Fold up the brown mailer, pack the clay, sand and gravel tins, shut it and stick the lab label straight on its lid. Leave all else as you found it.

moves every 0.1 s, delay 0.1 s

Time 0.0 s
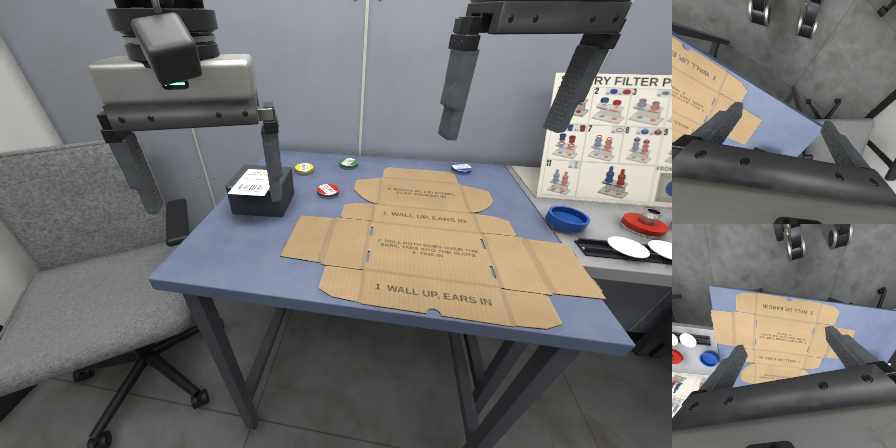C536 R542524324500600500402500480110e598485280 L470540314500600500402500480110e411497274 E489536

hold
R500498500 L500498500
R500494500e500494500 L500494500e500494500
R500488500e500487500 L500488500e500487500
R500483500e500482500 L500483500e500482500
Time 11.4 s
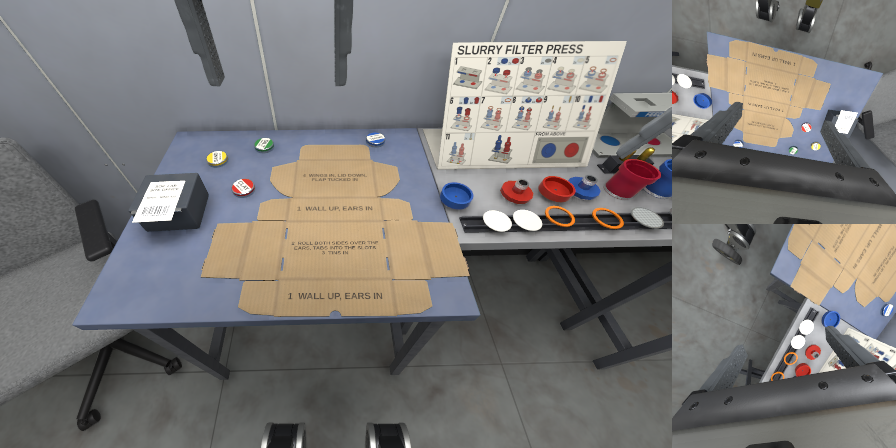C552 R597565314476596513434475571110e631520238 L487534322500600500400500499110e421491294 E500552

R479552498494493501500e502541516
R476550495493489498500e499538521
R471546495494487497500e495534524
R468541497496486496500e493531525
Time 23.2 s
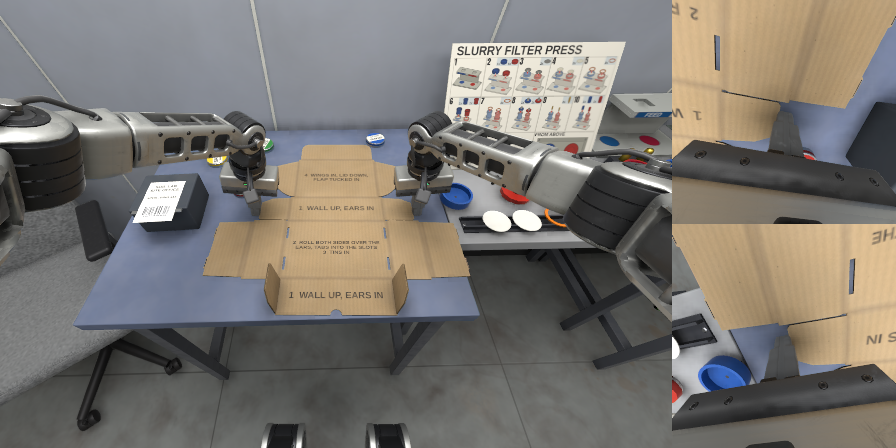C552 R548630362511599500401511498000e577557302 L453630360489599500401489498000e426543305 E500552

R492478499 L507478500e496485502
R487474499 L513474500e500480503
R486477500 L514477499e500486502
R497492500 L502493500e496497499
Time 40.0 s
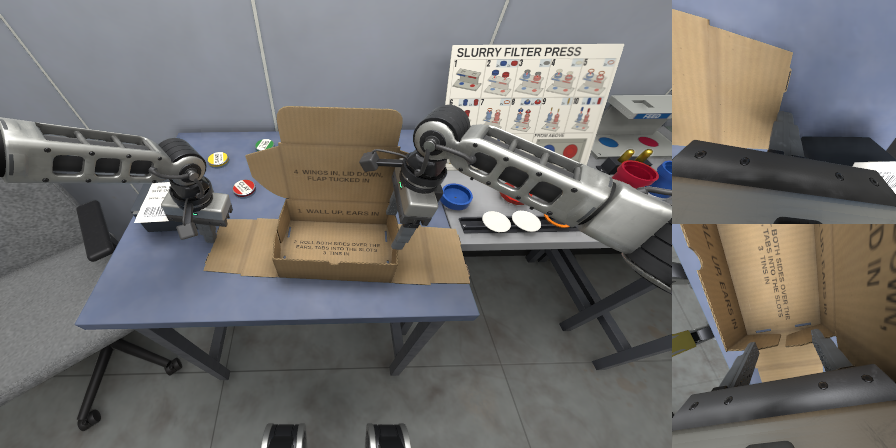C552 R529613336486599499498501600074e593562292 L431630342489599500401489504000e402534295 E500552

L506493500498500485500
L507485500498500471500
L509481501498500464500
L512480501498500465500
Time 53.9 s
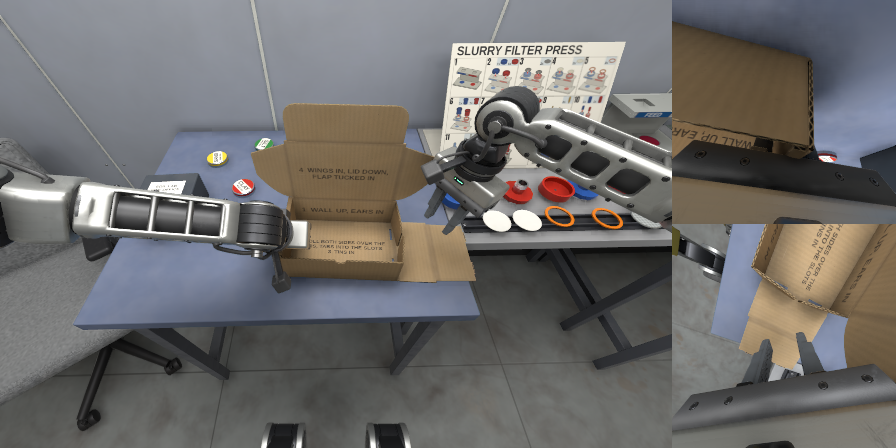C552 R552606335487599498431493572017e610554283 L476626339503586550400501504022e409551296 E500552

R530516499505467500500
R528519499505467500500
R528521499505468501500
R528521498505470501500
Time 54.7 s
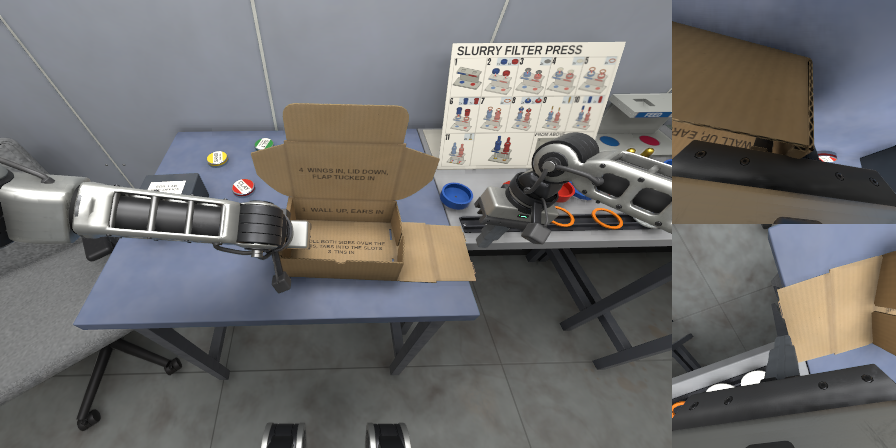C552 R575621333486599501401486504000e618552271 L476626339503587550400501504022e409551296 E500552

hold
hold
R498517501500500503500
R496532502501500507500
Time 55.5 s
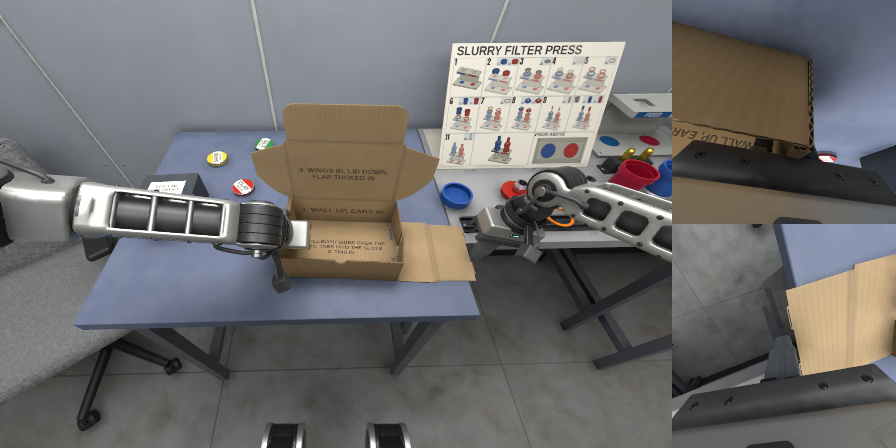C552 R574634333475597501403475503000e616558271 L476626339503587550400501504022e410551296 E500552

R493491501500500509500
R494479502500500514500
R491471504501500516500
R486468507501500516500
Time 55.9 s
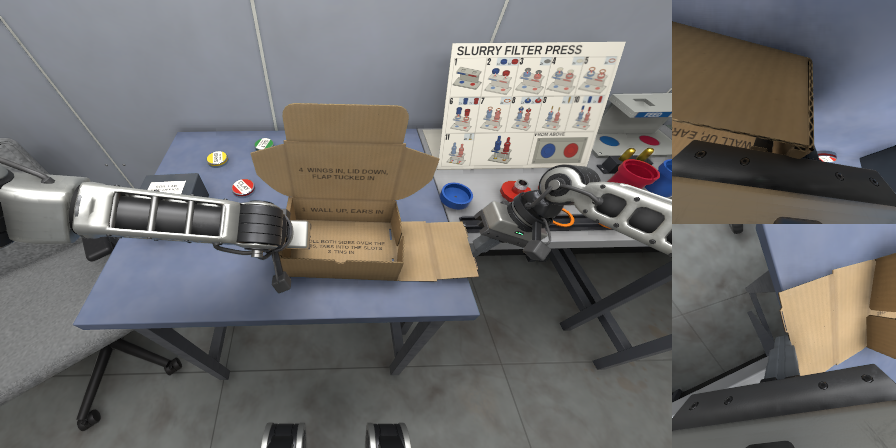C552 R571626334458591502409458503000e618557268 L476626339503587550400501504022e409551296 E500552

R481469506500500514500
R478471504500500510500
R475474502500500506500
R473477502500500502525
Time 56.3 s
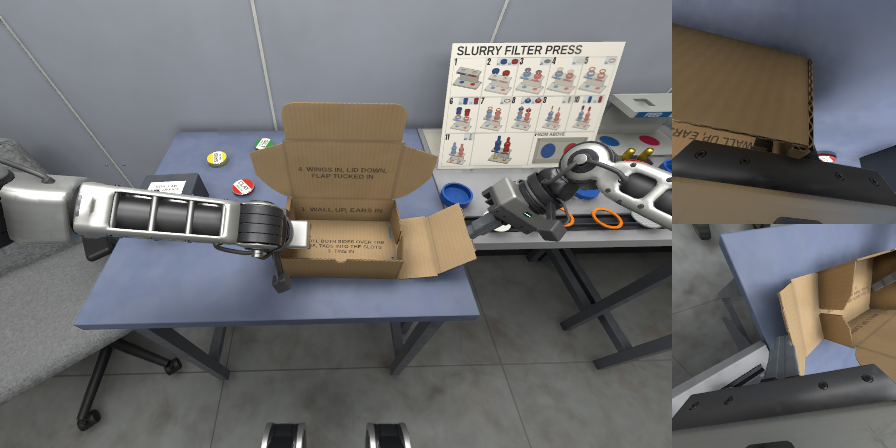C552 R562613335445583502417445503000e619555268 L476626339503587550400501503022e409551296 E500552

R476484504501501501500
R479491505503502502540
R476494506506504502535
R470495506507505502536
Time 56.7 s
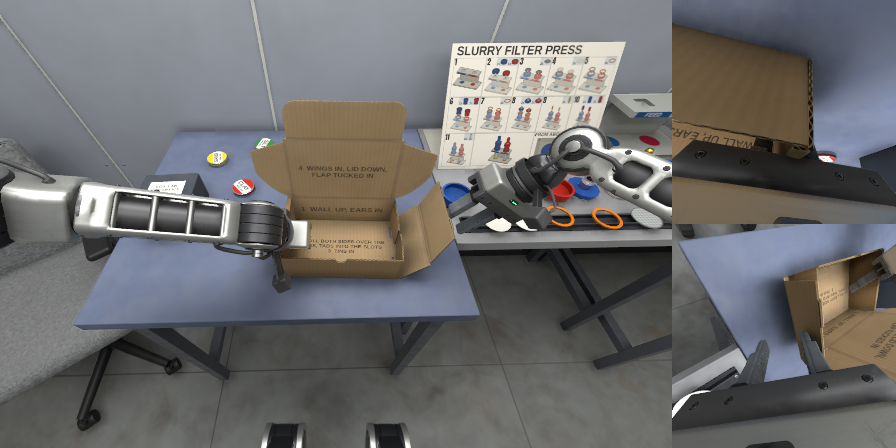C552 R554608336443582506418443503057e618555270 L476626339503587550400501504022e410551296 E500552

R463499504507506501500
R459504504507506499492
R456510503508506496500
R459514503508506492490
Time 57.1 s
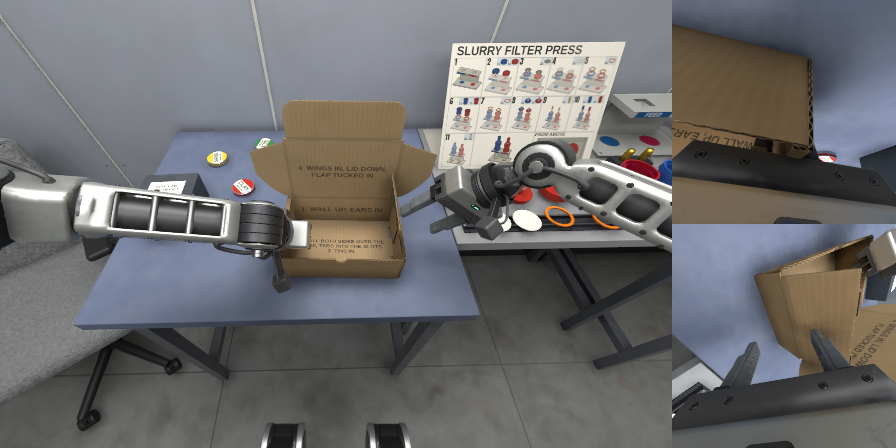C552 R538608338445581520418443503071e616558272 L476626339503587550400501503022e410551296 E500552

R469516501506503487500
R483519501503501482500
R494520501501501480500
R500518502501502480494
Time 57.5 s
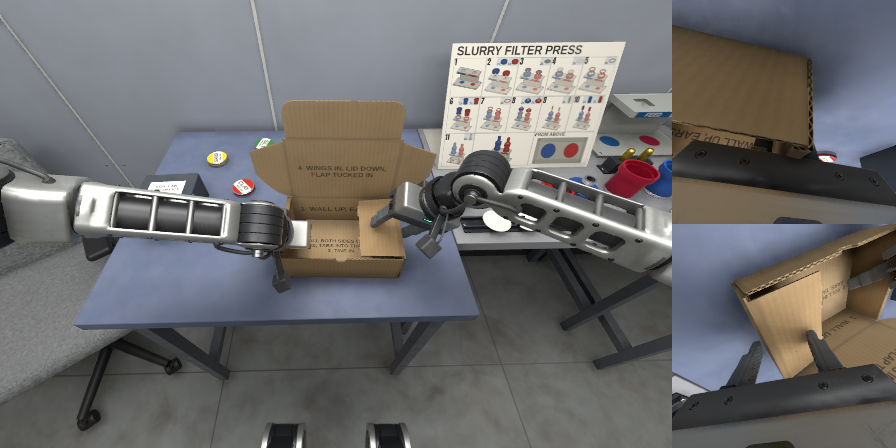C552 R526616338467590529407464503061e605563282 L476626339503587550400501504022e410551296 E500552

R503516501502501480500
R505514501504501480493
R506513501506501481500
R505513501509501483492
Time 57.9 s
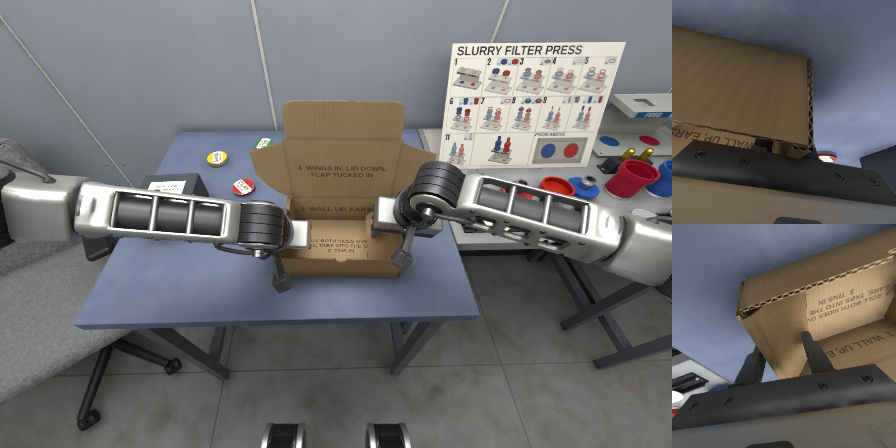C552 R528621338494593536400492503048e596565288 L476626339503587550400501504022e410551296 E500552

R505513500512501486500
R505512500514500489493
R506508500509499494500
R506505500503500498490
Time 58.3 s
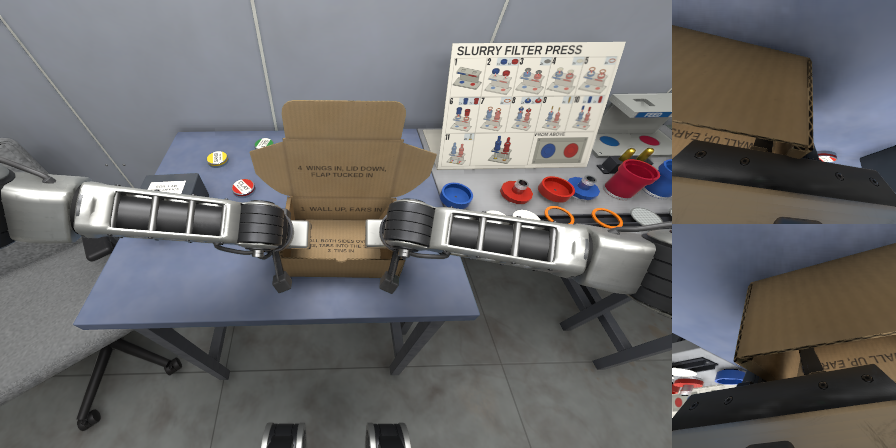C552 R530625338507585552400506503034e594568288 L476626339503587550400501504022e410551296 E500552

R509505500500501499490
R509505500499501498490
R507505500499501501490
R505505501499501505490
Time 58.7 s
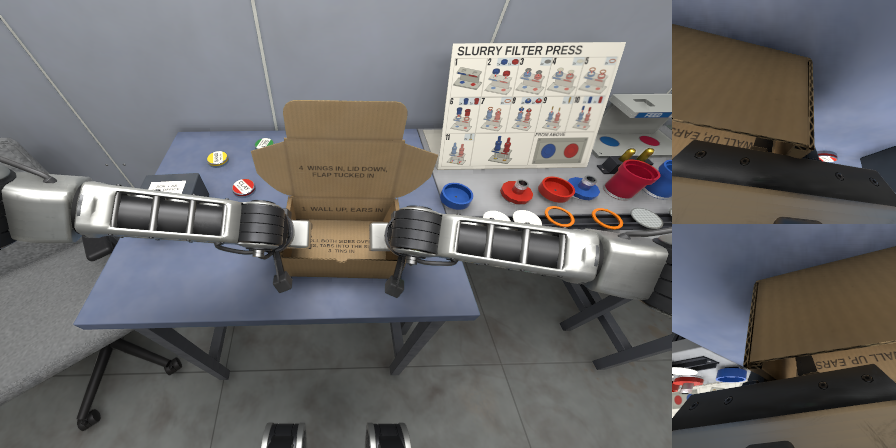C552 R531625338504585553400504503024e596567286 L476626339503587550400501504022e410551296 E500552

hold
hold
R503503501499501499500
R504503502499501499480
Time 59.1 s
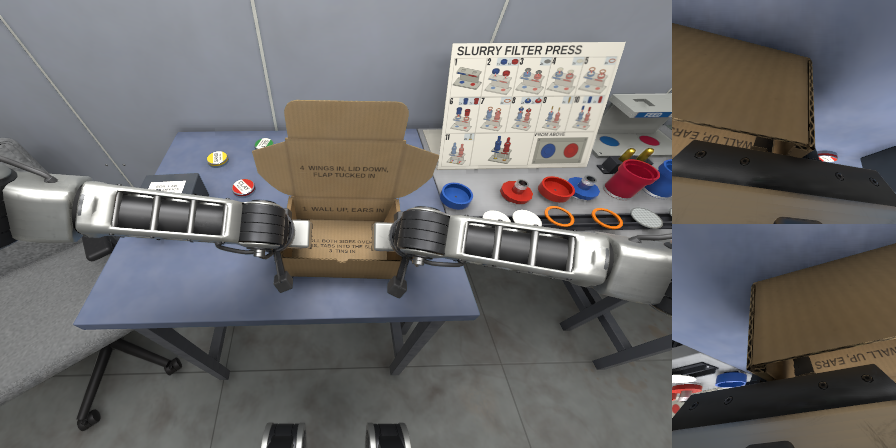C552 R531625338502585553400500503016e598567285 L476626339503587550400501504022e410551296 E500552

hold
hold
hold
R500511501499501500497
R500518501
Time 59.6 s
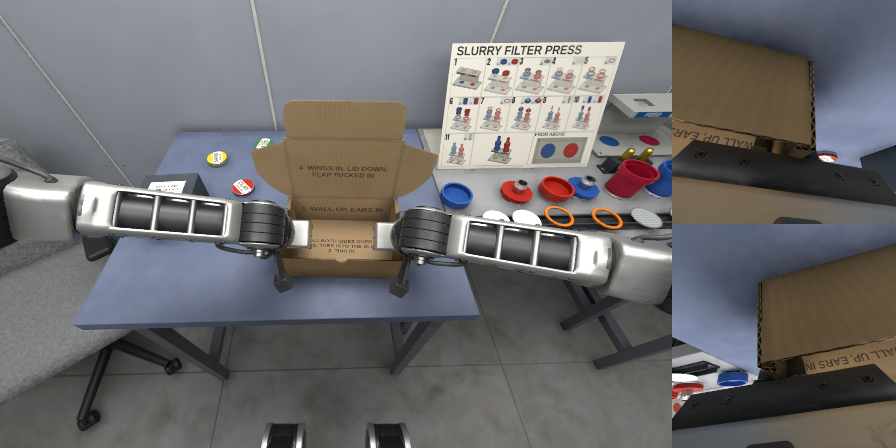C552 R532625338502585552400500503008e598567285 L476626339503587550400501503022e410551296 E500552

R500523501
R500528501499501500509
R501529501
R501524501500501500512
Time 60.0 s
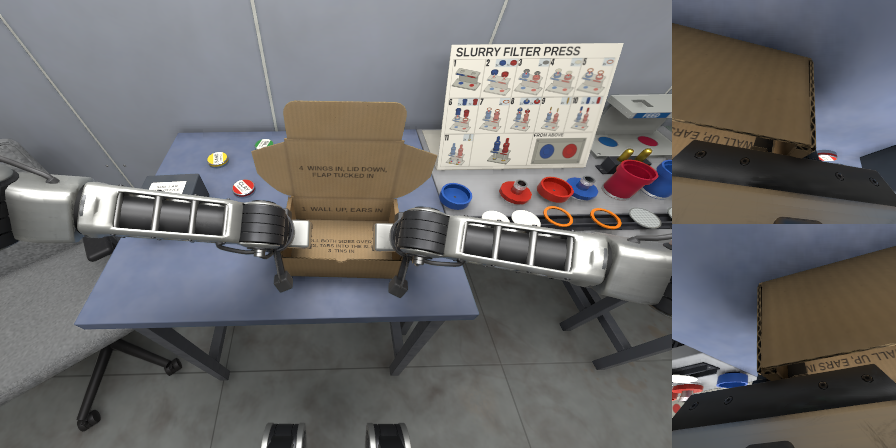C552 R532627338502586551400500503010e597568286 L476627340503586550400501503022e410552297 E500552

R501523502501501500500
R501521503
R501515503
R501510503
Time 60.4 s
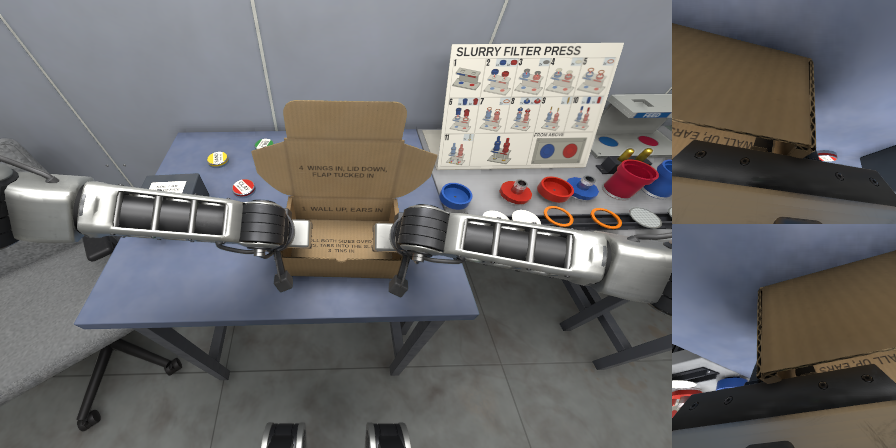C552 R532627338501587549400499503022e597567286 L476626340503586550400501503022e410551297 E500552

R501509503
hold
hold
hold
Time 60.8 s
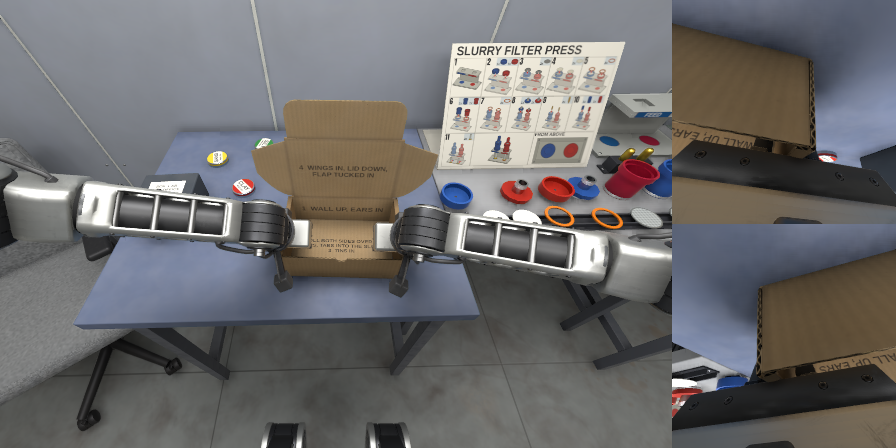C552 R532627338501587550400500503022e597567286 L476626340503587550400501503022e410551296 E500552

R501491500 L496491498
R500471496 L496472495
R499454491 L498456491
R501452482 L497455484
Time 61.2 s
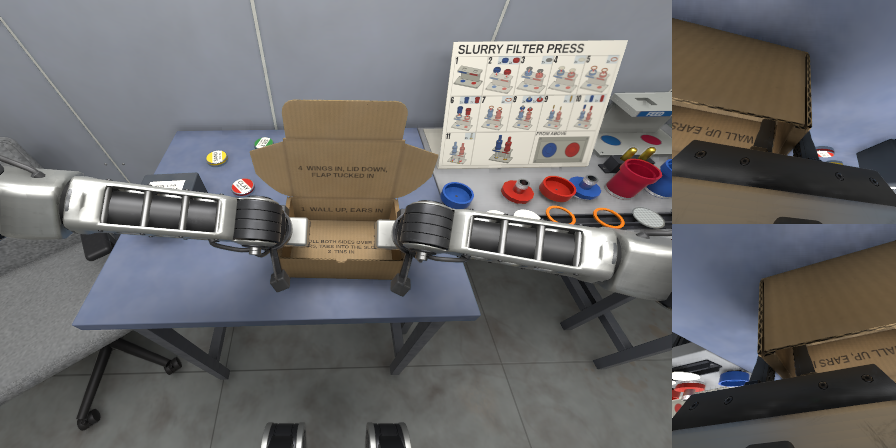C552 R532618335502586551400500504022e600563286 L475618337502586551400501503022e407546295 E500552

R511458481501499500500 L490459483
R522466484500498500540 L481465485499499500500
R536481493500496500540 L468479492497495500500
R545495504499495500540 L458494501494491499540
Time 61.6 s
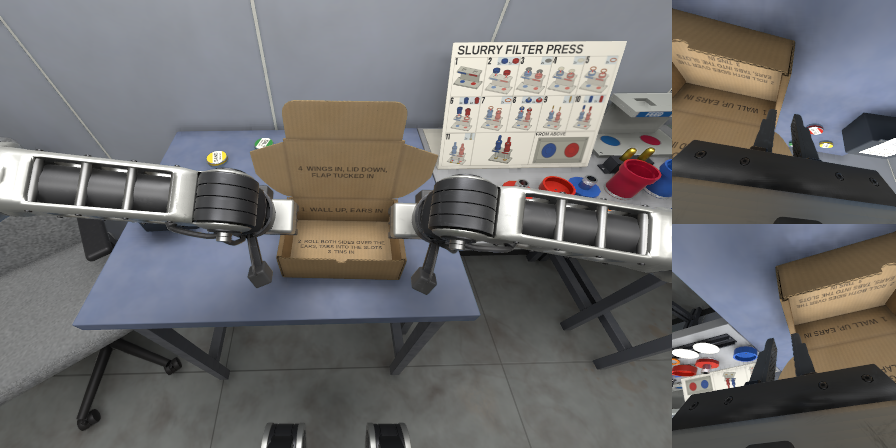C552 R538601328501586552400500501049e610555281 L470602330502586551400501502022e398538290 E500552

R544503519499494500518 L455502512493489499540
R538505531500494500500 L457504521493488498540
R533505540500495500500 L460505528493488498528
R530504543499495500500 L463505532492488499500
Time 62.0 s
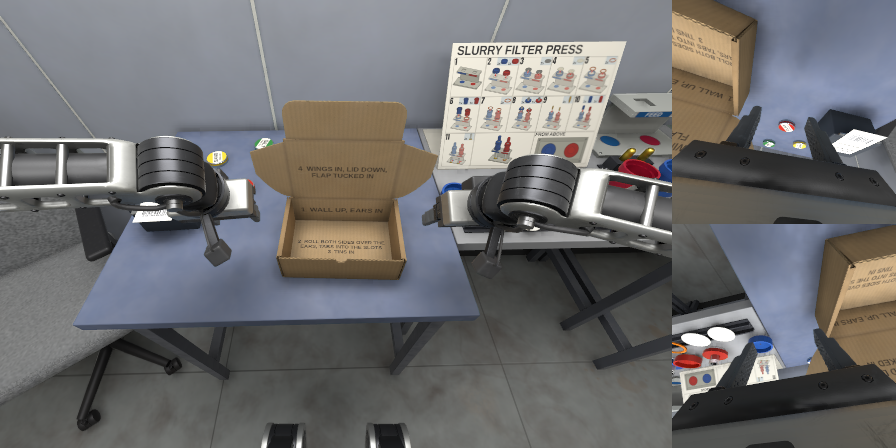C552 R556602338496586551400500493079e619548272 L451602336496591541401503485077e389536282 E500552

R529504544499495499500 L464504533492488499500
R526504541500495499500 L465503532493489498500
R516502525 L464504532493489498500
R505501508 L464504532493488499500
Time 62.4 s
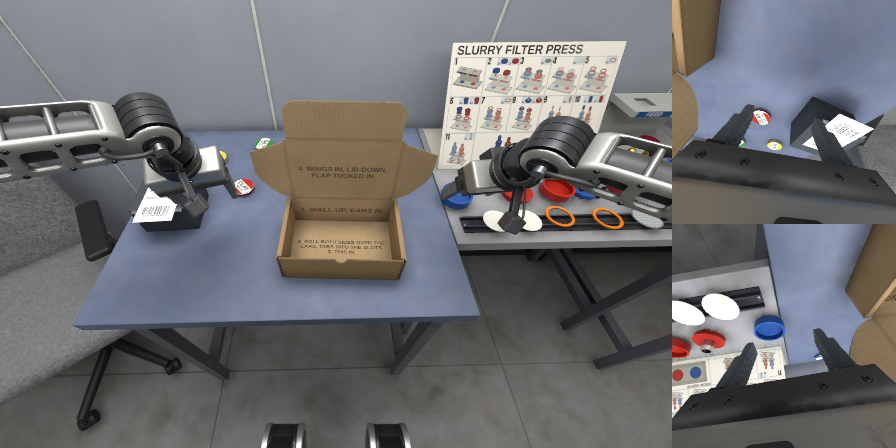C552 R568604356494587550401501486079e618547274 L435603350493595530405503468080e390535283 E500552

L464504532493488499500e514499515
R499501499500499500500 L467504530494489499500
L479502519497493499500
R500500500
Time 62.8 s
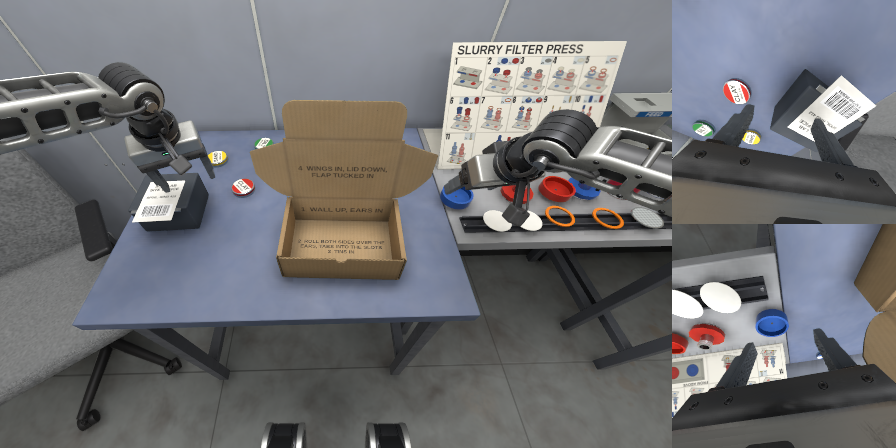C552 R568604356493587549401501485079e618547274 L420605363491598518412501452080e396535289 E500552

L498500500
hold
B501500500
B509500500
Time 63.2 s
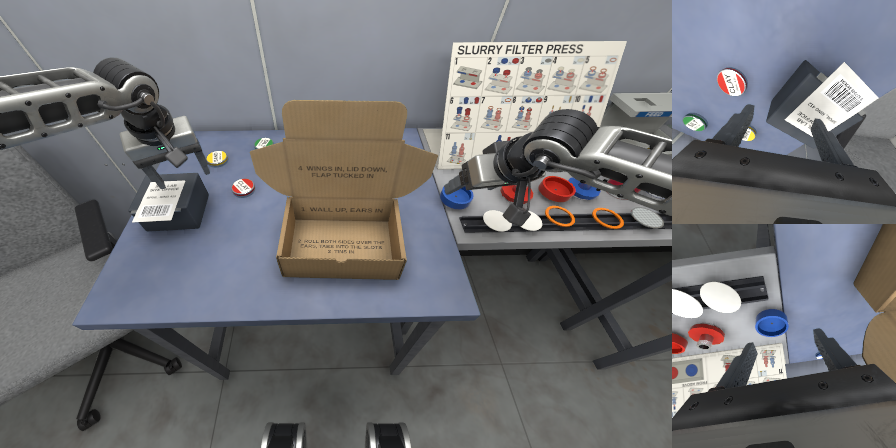C552 R568604356493587550401501485079e618547274 L420605363491598518413501452080e396535289 E500552

B521500500
B528500500
B523500500
B511500500
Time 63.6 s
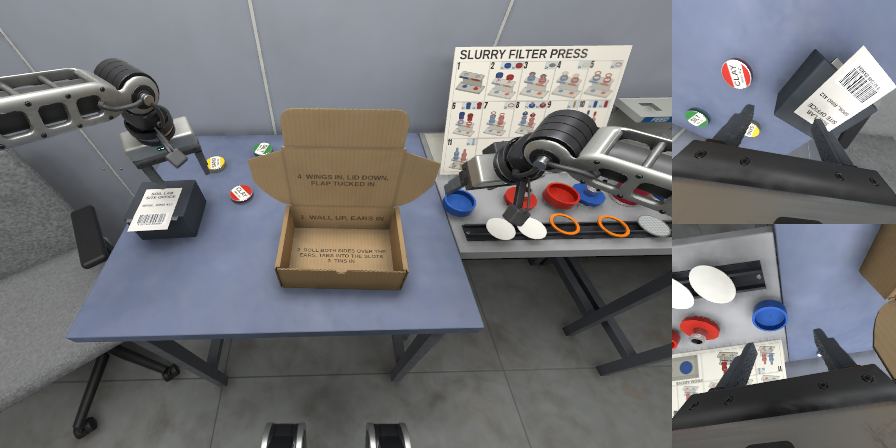C552 R568604356493587549401501485079e618547275 L420605363491598518413501452080e396535289 E500552

hold
B499500500
B501500500
B503500500
